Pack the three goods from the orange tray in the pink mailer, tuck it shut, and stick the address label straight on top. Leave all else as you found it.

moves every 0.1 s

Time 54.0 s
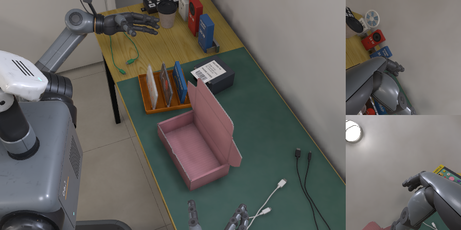C553 R526711340523502597596481478096t517487622i529606624m506607625r482607621e423754259 L477707494582495443444471422096t517513622i529394624m506393625r482393621e373748444

hold
B496500503
B484500512
B469499525
B457499536
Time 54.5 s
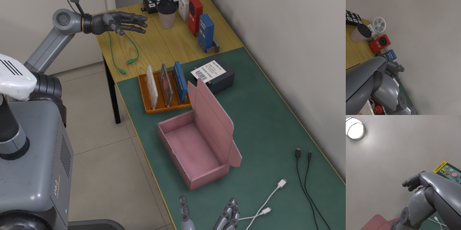C553 R519712346518502598597482482096t517487622i529606623m506607625r482607621e420754260 L462708496585495447448471420096t517513622i529394624m506393625r482393621e363748443

R495497501 L493499501 B448498542
B443498544
B444498544
L500499499 B449498539
B458499532
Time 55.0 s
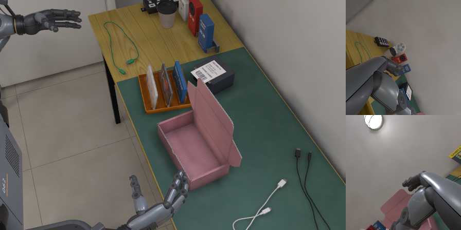C553 R490711360502502600598481498096t517487622i529606623m506607625r482607621e408754259 L409707500592495461462471412096t517513622i529394624m506393625r482393621e322748431

B470499521
B486500510
R504502500 L505501500
R504502500
hold
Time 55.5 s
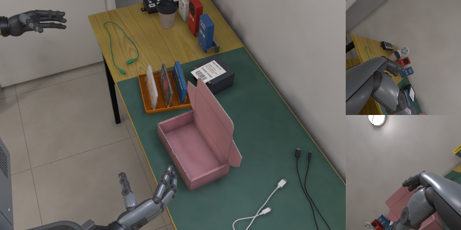C553 R485711362500502600598482501096t517487622i529606623m506607625r482607621e404754259 L401708499593495464464471411096t517513622i529394624m506393625r482393621e311748426

hold
L498499500
hold
hold
hold
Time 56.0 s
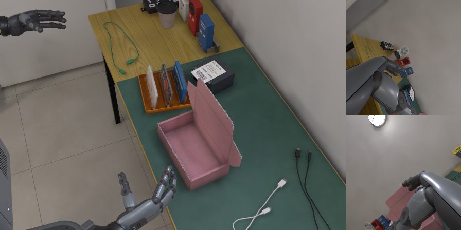C553 R485711362500502600598481501096t517487622i529606623m506607625r482607621e404754259 L401707499593495464464471411096t517513622i529394623m506393625r482393621e311748427

hold
R503500499504497507500t500503501i500497501m500496500r500496500 L507500500492503495500t500497501i500503501m500504500r500504500
R507500498509493515500t500509502i499491501m500491500r501491500 L516501500484506490500t500491502i499509501m500509500r501510500
R511501498514489521500t500511501i499489501m500488500r501488500 L524502500477509485500t500489501i499511501m500512500r501512500
R513500498518487525500t500511501i499488500m500488500r501488500 L528502500471510482500t500489501i499512500m500512500r501512500
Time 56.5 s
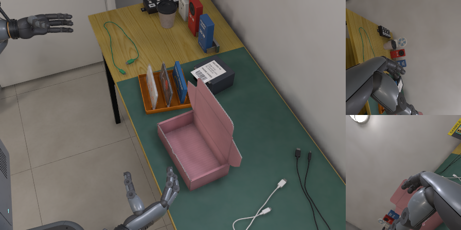C553 R488711361489484598599505512082t517497624i528595625m506596625r483596621e406756262 L408707499586468460449457426082t517503624i528405625m506404625r483404621e316752429

R513499497520486527500t500511500i499489500m500488500r501488500 L530501500468511483500t500489500i499511500m500512500r501512500
R513499496521487526500t500511500i499488500m500488500r501488500 L530500499467511485500t500489500i499511500m500512500r501512500
R514499496522487526500t500511500i499488500m500488500r501488500 L530500500466511486500t500489500i499512500m500512500r501512500
R514498496523487525500t500511500i499489500m500488500r501488500 L531500500465511488500t500489500i499511500m500512500r501512500
R515498496523488525500t500510500i499488500m500488500r501488500 L531500500465510490500t500490500i499512500m500512500r501512500
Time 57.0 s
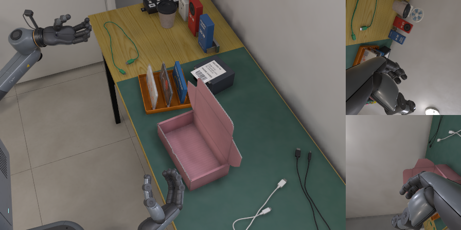C553 R495708359485439578580539546047t517513624i526577625m506577625r485577621e409763273 L425705500564426480423441474047t517486624i526423625m506423625r485423621e328759433

R515497496523488525500t500509500i499488500m500488500r501488500 L531500500464510492500t500491500i499511500m500512500r501511500
R515498496523488525500t500509500i499494500m500495500r500495500 L531500499464510493500t500491500i499506500m500505500r500505500
R515498497523488526500t500510500i500495500m500495500r500495500 L531500500464509495500t500498500i500501500m500501500r500504500
R516498497523488526500t500503499i500496499 L532501500463508497500t500493498i499506498m500503499e504497512
R516498497523488525500t501512497i499490498m500493499 L532501500462508497500t500498500i500502500m500502500e502495515
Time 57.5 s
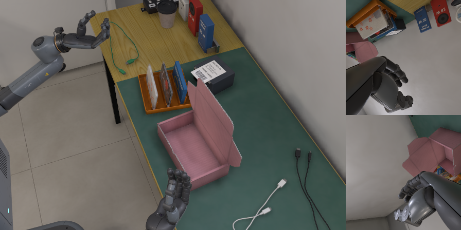C553 R504706356509410542543542580025t517525623i525565624m506567625r486567621e410767283 L442705502554420526417452528027t517476623i525433624m506431624r486432621e334761437

R516498497522487526500t500501500i500499500m500499500 L531502500462507498500t500497500i500502500m500501500e502492519
R516499497521487526500t500509498i500497499m500498499 L531502501462506500500t501488498i500506499m500503499e500488524
R516499498521487526500t499497501i500504501m500502500 L531502500462504501500t500499500i500501500m500501500
R516499499521486527500m500501500 L531503501462503502500t499501500i500498500
R516499500520486527500 L531504501461502503500
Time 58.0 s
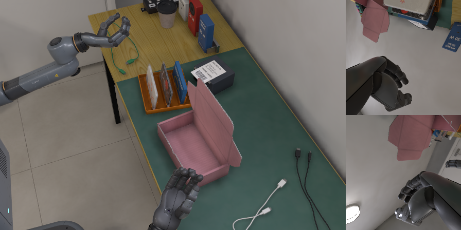C553 R515705354549413513504516599021t517528623i525565625m506566624r486566621e411769290 L459708504558456569420486558023t517473623i525434624m506433624r486433621e336754451

R516499500520485527500 L530504500461500503500
R516499500519485527500i500501500 L529505500462499503500
R516499501518485528500 L529506500462498504500
R515499502518485528500 L528507500462497505500
R514500502517485528500 L527507499462495505500
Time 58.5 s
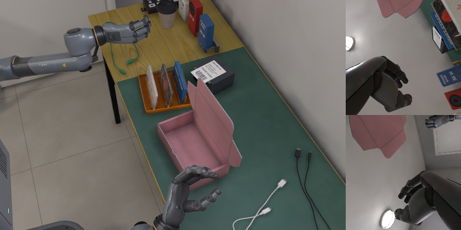C553 R525706354585447506477475594022t517527623i525566625m506566624r486566621e415768289 L476713505555517582417524551024t516474623i525433624m506433624r486433621e344737471

R514499503516484528500 L526508498462494505500
R514500503516484529500 L526509497463494506500
R513500504516485530500 L525510497463493506500
R513499505515485530500 L524511496463492507500
R512498505514485530500 L524513494463492507500
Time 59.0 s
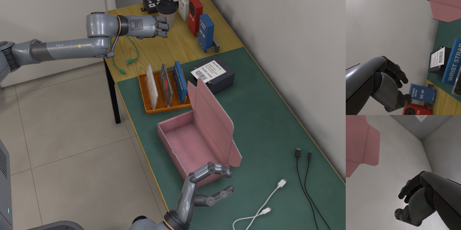C553 R533707357597495525478436574022t517527623i525566625m506566624r486566621e425762282 L489722502540573555409539515024t516474623i525433624m506433624r486433621e363727480

R512499505513486531500 L524514492463492508500
R511499505512487532500 L524515490463493509500
R511499506511488532500e524474482 L524516489464494510500
R510499506510489533500e524471484 L523517488464495511500
R510499505510490534500e524468484 L523517487465496512500e545497488
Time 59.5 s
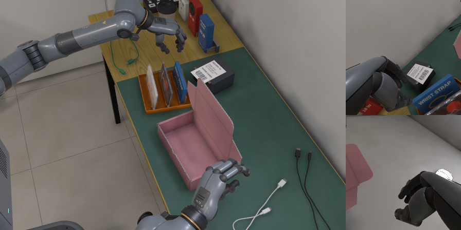C553 R539708361576542550510417555022t517527623i525566625m506566624r486566621e439748271 L502732495519598496403518482024t516474623i525433624m506433624r486433621e386725479

R509499505508491534500e524467487 L523517484466497514500
R508498504507492533500 L521517483467499515500
R506498503505495527500 L517513486474500512500
R504499503503497519500 L511510490482501508500
R501499502501498510500 L505505496491501504500
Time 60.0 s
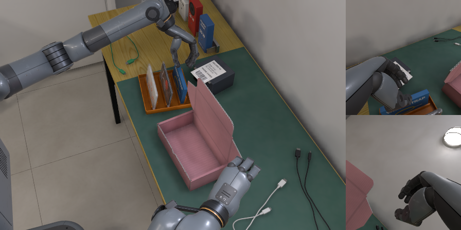C553 R541709363542566562544425550022t517527623i525566625m506566624r486566621e449734268 L510739485498586449403487481024t516474623i525433624m506433624r486433621e408720471

R500499500
L499499500500499500500
hold
L500500501500500500500
hold
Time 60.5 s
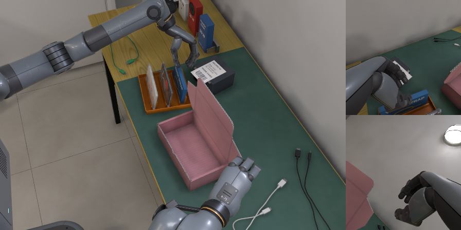C553 R541709363541567562545426550022t517527623i525566625m506566624r486566621e450733268 L510739485498586448403486480024t516474623i525433624m506433624r486433621e409719470

hold
L498509504t500499500i500501500
L496519508501499499500t501497500m500501500
L495526508500499498500t500499500
L495527506t500498500r500506500
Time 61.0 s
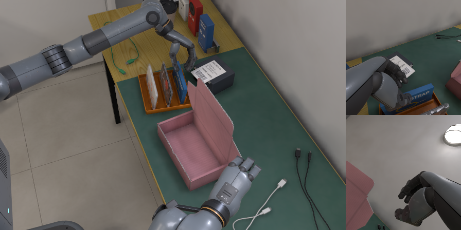C553 R541709363541567562545426550022t517527623i525566625m506566624r486566621e450733268 L509748488500586448403487479022t517472623i525434624m506434624r486433621e407722470

L496522502t500500501m500502500r500503500
L497516500t500497500i500503500m500505500r500505500
L497512499t500496500r500505500
L498509499t500495500i500504500m500505500r500505500
L499505500t500496500i500504500m500505500r501506500
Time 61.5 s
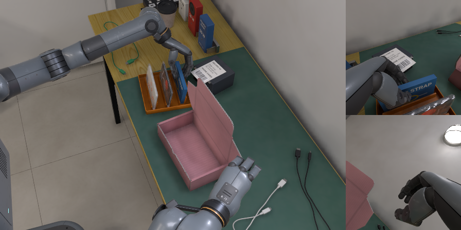C553 R541709363541567562545426550022t517527623i525566625m506566624r486566621e450733268 L507755488500586448403488479013t517468624i525437624m506440625r486441621e404726470

Lt500501500i500504500m500505500r501506500
Li500504500m500502500r500501500
Li500504501m500499500r500499499
L499501500i500504501
Li499505500
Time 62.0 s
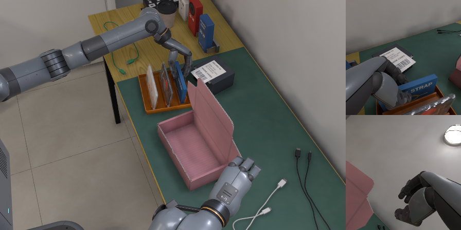C553 R541709363541567562545426550022t517527623i525566625m506566624r486566621e450733268 L507756488500586449403488479012t517470624i524442626m506441625r486442621e404726470

L500498500t500495499i500503498m500502499
L502487500t501490498i500504498m500504499r500501500
L503475500501500499500t502485496i500506497m500505498
L497465497502499496500
L488460492502497493500t501487496i499508497m500504498r500502499
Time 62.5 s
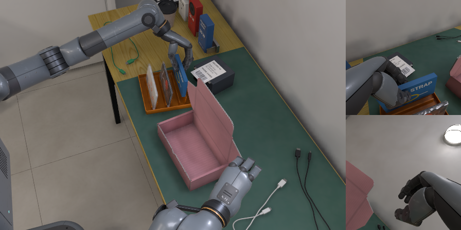C553 R541709363541567562545426550022t517527623i525566625m506566624r486566621e450733268 L507744487504587450403492478008t517467623i524443625m506442624r486442621e403725471

L479463481503496489500
L476467469504496487500
L481475457505496486500
L490483449504496486500
L498492445503496487500
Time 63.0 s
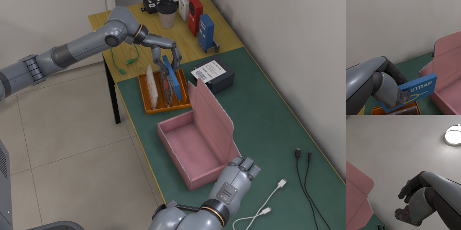C553 R541709363541567562544426550022t517527623i525566625m506566624r486566621e450733268 L499730470527587459406516471008t517467623i524443625m506443624r486443620e384736474

L505497445503497488500
L509501446504497488500
L512504447504497488500
L514507447503497488500
L515509447503496488500
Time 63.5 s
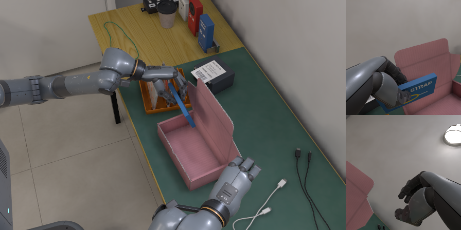C553 R541709363541567562545426550022t517527623i525566625m506566624r486566621e450733268 L506731438551580468415541466008t517467623i524443625m506443624r486443620e384749463

L516511449504496487500
L516512452505496487500
L513511463504496488500
L510509475503497490500
L505505488
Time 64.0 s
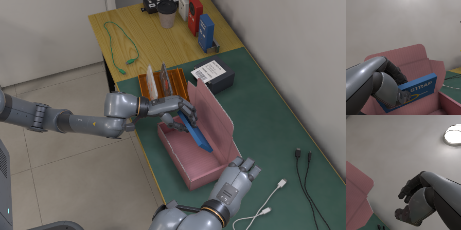C553 R541709363541567562545426550022t517527623i525566625m506566624r486566621e450733268 L513736419568570477427559464008t517467623i524443625m506443624r486443620e388761444

L501502497
hold
hold
L503512502501499500500
L507524503502499499500e494504495
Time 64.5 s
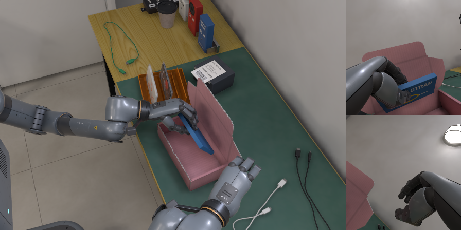C553 R541709363541567562545426550022t517527623i525566625m506566624r486566621e450733268 L514740418569570479428560465008t517467623i524443625m506443624r486443620e387762442

L509531504502499499500e494505493
L508533505503498500500e494506490
L506528504
L504520502
L503516502
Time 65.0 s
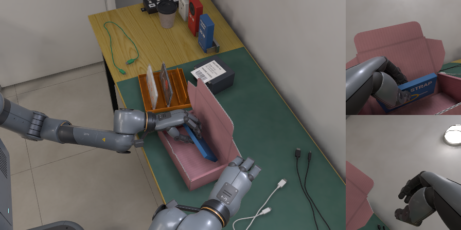C553 R541709363541567562545426550022t517527623i525566625m506566624r486566621e450733268 L518755420569570482429561465008t517467623i524443625m506443624r486443620e385765438

L503514501t501491498i499506498m500503499r500501500
L503507501500500502500t500497499i500502499m500501499r500501500
L502501502499499504500t500501500i500499500m500499500r500499500
L502498502498499505500t500501500i500499500r500498500
L501498501499499507500t500501500i500498500m500498500r500497500
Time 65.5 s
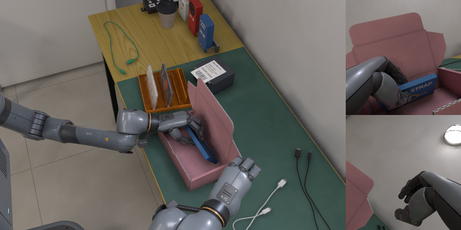C553 R541709363541567562545426550022t517527623i525566625m506566624r486566621e450733268 L519757421565574482426556463012t517470624i525441625m506441624r486441621e386765438

L498500498503496509500t500502500i500497500m500497500r500497500
L495503496506494510500i500498500m500498500
L494505494508493512500t500507500i501491500m500492500r499492500
L494507494509493514500t500502500i500496500m500497500r500496500e516495498
L495507495507494515500t500506500i501492500m500492500r499492500
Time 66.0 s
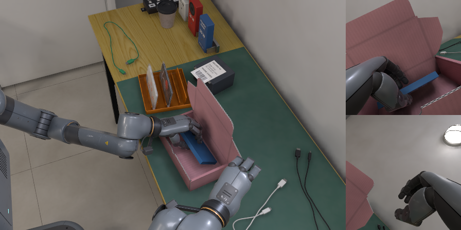C553 R541709363541567562545426550022t517527623i525566625m506566624r486566621e450733268 L516760419548588498419543460023t516474624i525434625m506435624r486434621e393762438

L495508497505495515500t500506500i501493500m500493500r499493500
L497508497502497516500
L498507498499498517500i500497500
L499504499498499514500
L499503499498499509500
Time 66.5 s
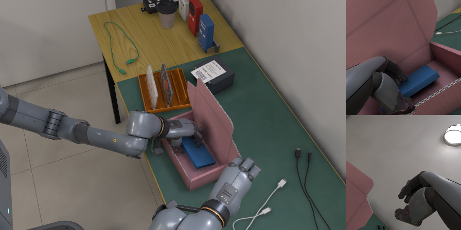C553 R541709363541567562545426550022t517527623i525566625m506566624r486566621e450733268 L514764418522597501412520457038t516482624i526427625m506427624r485428621e403759435

L499503499499499505500t501499500m500500501
hold
hold
Lt500498500
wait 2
L500487500
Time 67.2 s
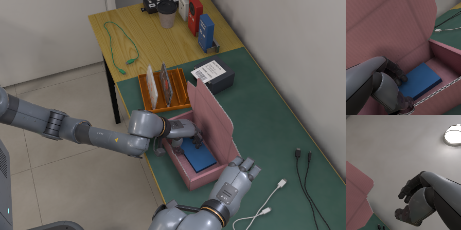C553 R541709363541567562545426550022t517527623i525566625m506566624r486566621e450733268 L514765418519598500412517456036t517480624i526427625m506427625r485428621e404758434

L498473501499501500500t500497500i500503500m500504500r500502500
L493462504497502498500i500502500m500501500r500505500
L487458510495503495500t500493499i500504499m500502499
L479466522494505494500t500497500i500503500m500503500e486503516
L471478534493506495500t500496499m500502499e474507521
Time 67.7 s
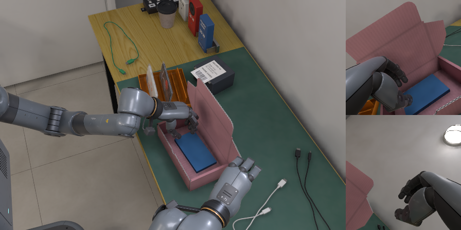C553 R541709363541567562545426550022t517527623i525566625m506566624r486566621e450733268 L510748421524597494411520459028t517475623i526431624m506430624r486432621e403757438

L470486541492506497500t500500501m500502500
L474489545492506499500t500497500i500501500
L480492547493505501500t500493499i500504499m500502500
L486493549493505502500t500501500i500501500m500501500
L493493552492505504500i500499500
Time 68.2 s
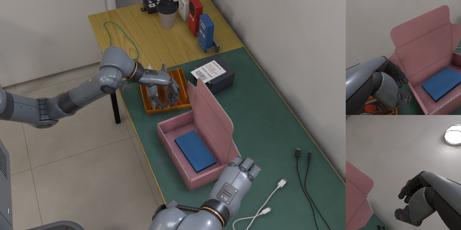C553 R541709363541567562544426550022t517527623i525566625m506566624r486566621e450733268 L495740447525594476407517467019t517470623i525435624m506433624r486433621e392758447

L499493553492505505500
L505495553492505506500
L509498553491504508500
L509502550490504510500
L508507544490505511500
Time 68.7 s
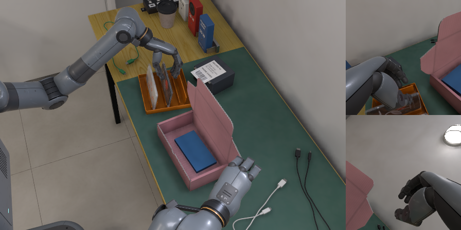C553 R541709363541567562545426550022t517527623i525566625m506566624r486566621e450733268 L497739475509590458403498474025t517474624i525432625m506433624r486433621e401745459

L505509531491504509500
L502509519494502506500
L500506509497500503500
hold
hold
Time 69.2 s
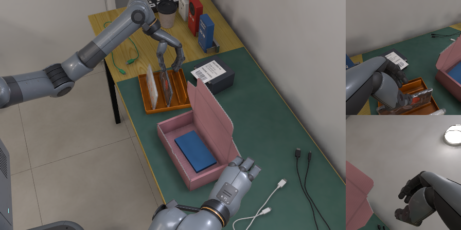C553 R541709363541567562545426550022t517527623i525566625m506566624r486566621e450733268 L498742484499585448403486479025t517474624i525432625m506433624r486433621e406736462

hold
hold
hold
L498512498t500497500i500501500r500501500
L495523496t500493499i500503500m500501500r501505500
L494526497t500495500i500505500m500504500r500504500
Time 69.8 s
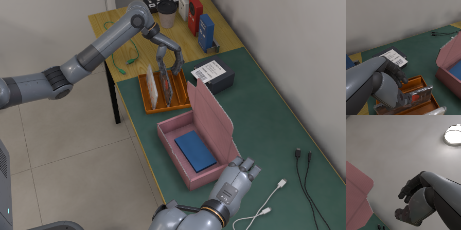C553 R541709363541567562545426550022t517527623i525566625m506566624r486566621e450733268 L497746483499586449403486479023t517472624i525433625m506433624r486433621e404739461

L496522499t500496500i500505500m500504500r500504500
L497516499t500497500i500505500m500505500r500504500
L498512499t500496500i500505500m500505500r500504500
L499506500t500496500i500505500m500505500r500504500
Lt500501500i500505500m500505500r500504500
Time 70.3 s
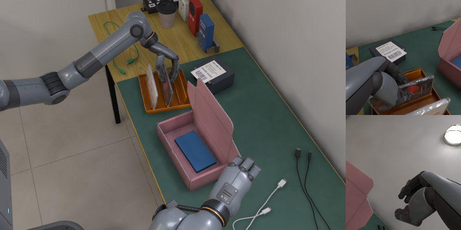C553 R541709363541567562545426550022t517527623i525566625m506566624r486566621e450733268 L496755483499586449403486479008t517466624i525441625m506441624r486441621e401743460

Li500501500m500505500r500504500
Lm500505500r500505500
Lt500496499i500502499m500500499r501506500
Lt500490497i500505498m500500499r500503500
L500498500t501485496i499507498m500501499
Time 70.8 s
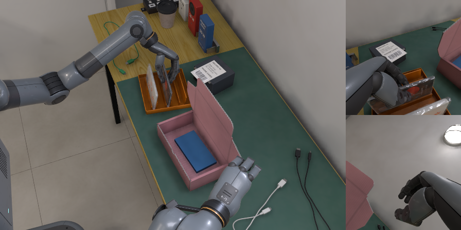C553 R541709363541567562545426550022t517527623i525566625m506566624r486566621e450733268 L496755483499586449403486479007t517467624i524444624m506443624r487445622e401743460

L501489500t501485496i499507498m500502499r500503499
L503478500t501487496m500503499
L505469498500497500500
L504465494501492499500r500504498
L501468482502488496500
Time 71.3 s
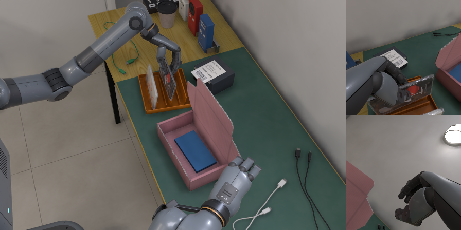C553 R541709363541567562545426550022t517527623i525566625m506566624r486566621e450733268 L497743482502586449404487474005t517466623i524444625m506444624r487446622e404740461

L498474469503486494500
L497480458504487493500
L498485452504489492500
L501491449505492491500
L504495449506494490500
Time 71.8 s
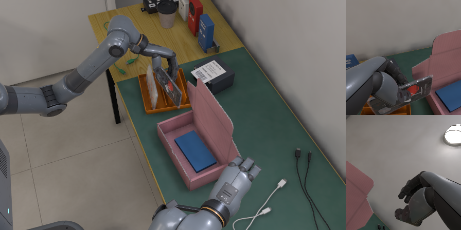C553 R541709363541567562545426550022t517527623i525566625m506566624r486566621e450733268 L497733463523588458412501453005t517466623i524443625m506444624r487446621e398752452

L507497449506496489500
L510499450506499488500
L513502451507501487500
L515505453508501486500
L516506457508502486500
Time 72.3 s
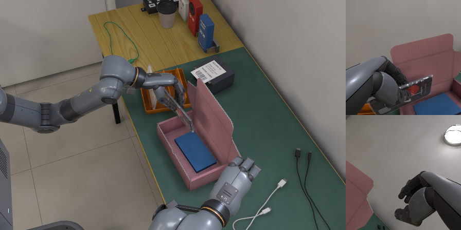C553 R541709363541567562545426550022t517527623i525566625m506566624r486566621e450733268 L505733433547584472418530452005t517466623i524443625m506444624r487446621e395760441

L517506461507504485500
L515507467506505485500
L512507473506504485500
L509507481504503488500
L506505488503503491500
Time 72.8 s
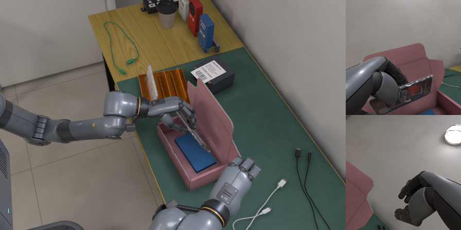C553 R541709363541567562545426550022t517527623i525566625m506566624r486566621e450733268 L512736417565573478425555462005t517466623i524443625m506444624r487446621e390765433

L503503494
hold
Li499509497m500501500r500502499
hold
L500501501500500499500
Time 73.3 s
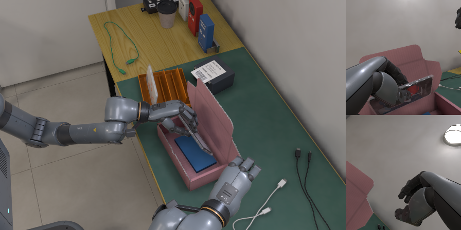C553 R541709363541567562545426550022t517527623i525566625m506566624r486566621e450733268 L514737415568570478428559465005t517466623i524444625m506444625r487446621e389766432

L504511502500500498500
L508523503500500498500
L509528504500501498500e492502501
L508527505500501498500e493500507
L506523504500500498500e495500504
